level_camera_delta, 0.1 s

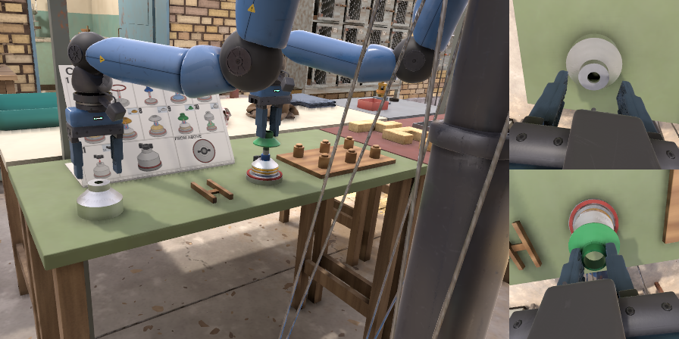R 47 250 1026, 0 100 0, 82 0 57, 30. L -296 286 784, 0 100 0, 82 0 57, 64. Base. Camera 379, 2 33 95, 100 -6 0

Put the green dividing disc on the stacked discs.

R500511500500500500492 L499509501 B500500500
